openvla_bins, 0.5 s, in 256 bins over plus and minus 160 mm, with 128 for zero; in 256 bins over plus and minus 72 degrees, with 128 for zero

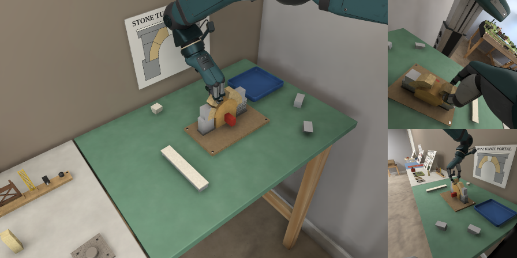R 60 -92 870, 14 63 76, 50 62 -60, 11, tips 15 27 124, 16 63 126, 7 44 68. Base. Camera 655, -5 -73 -69

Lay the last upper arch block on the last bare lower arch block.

128 131 132 128 128 128 0 128 128 128 128 128 128 128 128 128 128 128 128
